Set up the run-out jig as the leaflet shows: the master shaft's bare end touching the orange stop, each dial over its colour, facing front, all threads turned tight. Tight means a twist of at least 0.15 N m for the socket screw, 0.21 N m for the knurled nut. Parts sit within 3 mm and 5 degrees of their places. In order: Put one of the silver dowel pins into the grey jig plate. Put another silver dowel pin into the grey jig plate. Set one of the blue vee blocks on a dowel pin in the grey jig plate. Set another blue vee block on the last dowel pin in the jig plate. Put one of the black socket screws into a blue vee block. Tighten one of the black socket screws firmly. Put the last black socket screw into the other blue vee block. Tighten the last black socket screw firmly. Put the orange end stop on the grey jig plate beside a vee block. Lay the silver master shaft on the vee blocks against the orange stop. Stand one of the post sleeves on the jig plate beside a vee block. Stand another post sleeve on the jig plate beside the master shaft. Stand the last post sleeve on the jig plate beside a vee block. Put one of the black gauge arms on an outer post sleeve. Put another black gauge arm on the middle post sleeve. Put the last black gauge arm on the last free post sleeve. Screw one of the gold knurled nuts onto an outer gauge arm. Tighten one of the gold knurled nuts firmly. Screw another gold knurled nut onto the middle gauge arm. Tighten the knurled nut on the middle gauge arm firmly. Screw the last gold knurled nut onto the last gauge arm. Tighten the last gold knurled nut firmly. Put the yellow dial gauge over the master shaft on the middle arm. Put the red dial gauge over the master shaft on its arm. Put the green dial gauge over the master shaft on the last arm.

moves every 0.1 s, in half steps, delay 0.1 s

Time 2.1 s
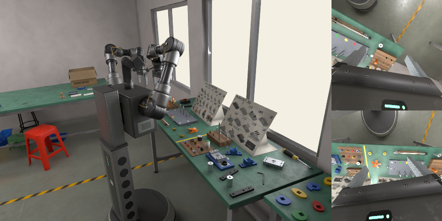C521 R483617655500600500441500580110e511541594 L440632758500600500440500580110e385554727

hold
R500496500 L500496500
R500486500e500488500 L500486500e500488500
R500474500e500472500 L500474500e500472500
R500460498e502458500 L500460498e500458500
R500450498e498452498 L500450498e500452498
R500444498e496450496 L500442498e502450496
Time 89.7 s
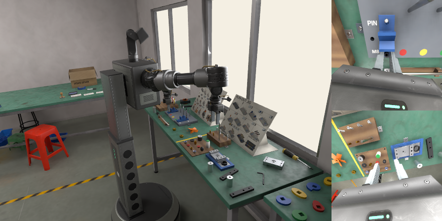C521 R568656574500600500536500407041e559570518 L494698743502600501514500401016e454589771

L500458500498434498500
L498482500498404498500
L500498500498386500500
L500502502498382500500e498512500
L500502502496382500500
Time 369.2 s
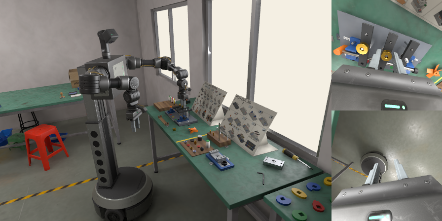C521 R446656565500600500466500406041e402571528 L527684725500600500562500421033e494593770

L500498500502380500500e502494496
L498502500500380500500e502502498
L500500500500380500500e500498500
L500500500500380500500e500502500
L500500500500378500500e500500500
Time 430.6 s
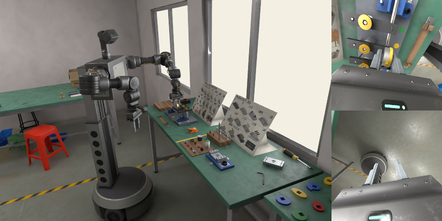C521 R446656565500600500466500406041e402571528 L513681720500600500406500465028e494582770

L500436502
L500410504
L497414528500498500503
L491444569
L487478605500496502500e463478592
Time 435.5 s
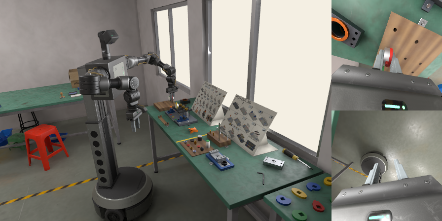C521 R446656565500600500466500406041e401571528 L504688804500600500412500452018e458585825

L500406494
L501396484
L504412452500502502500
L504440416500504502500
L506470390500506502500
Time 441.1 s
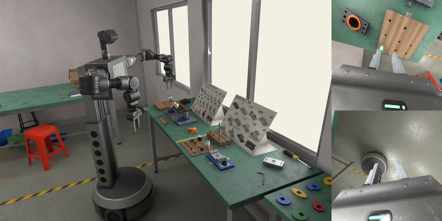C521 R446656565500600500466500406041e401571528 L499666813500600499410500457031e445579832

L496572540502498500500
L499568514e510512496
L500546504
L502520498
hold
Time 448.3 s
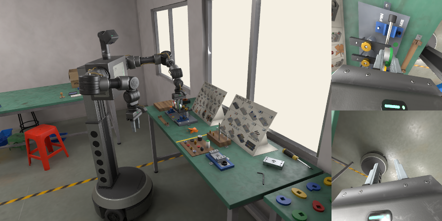C521 R446656565500600500466500406041e401572528 L518679706500600500406500465018e497580755

L498520500
hold
hold
hold
L498500502500500500510
hold
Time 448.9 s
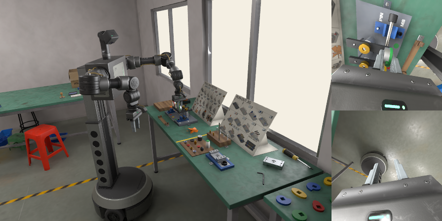C521 R446656565500600500466500406041e401572528 L518681706500600500407500464018e497581754

hold
L500500500
L500488500
L500466500
L500434500
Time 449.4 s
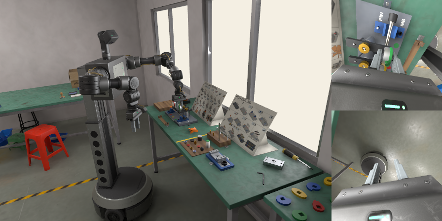C521 R446656565500600500466500406041e401572528 L518680706500600500407500465028e497580755

L500406502
L491396518500498500500
L476406545
L462436574500498502500
L453466594500496502500
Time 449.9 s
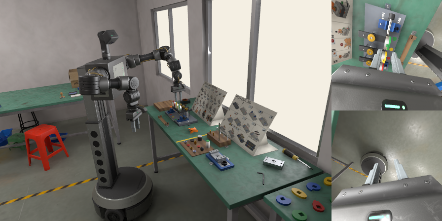C521 R446656565500600500466500406041e401572528 L515658711501600500407501464028e493565767

L447492605e467486604
L445502607500496500500
L443500605500496500500
L443500605
L445500605500496502500
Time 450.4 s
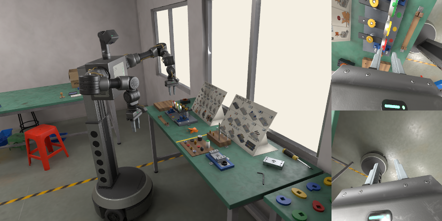C521 R446656565500600500466500406041e401572528 L502656737501600499408500461028e483564794

L445502605
L443502607502496502500
L443500607502496500500e417512596
L447500601500496500500e410514591
L451500595e412520577
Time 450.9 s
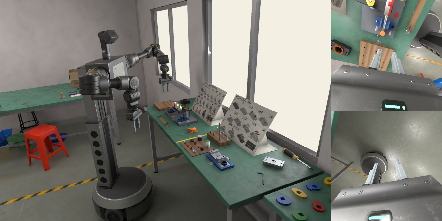C521 R446656565500600500466500406041e401571528 L488656764501600499409500458028e463567819

L460500576500498502500
L471500554
L485500529502498500500
L495500512
L500500502
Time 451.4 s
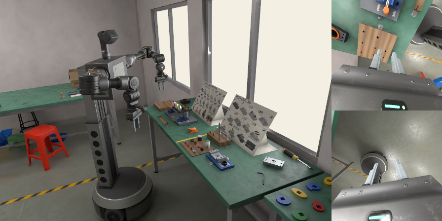C521 R446656565500600500466500406041e401571528 L481656779501600499410500456028e451571828

hold
hold
hold
hold
hold
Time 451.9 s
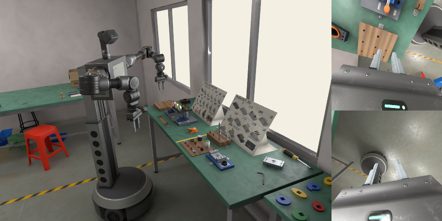C521 R446656565500600500466500406041e401571528 L481656779500600500410500456028e451571828

hold
hold
hold
hold
hold
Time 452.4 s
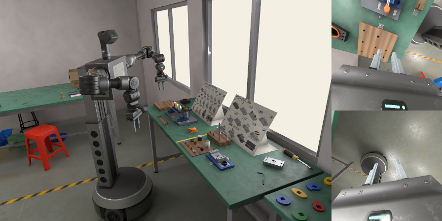C521 R446656565500600500466500406041e401571528 L481656779500600500410500456028e451571828

hold
hold
hold
hold
hold
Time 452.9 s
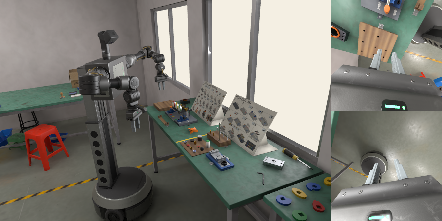C521 R446656565500600500466500406041e401571528 L481656779500600500410500456028e451571828

done
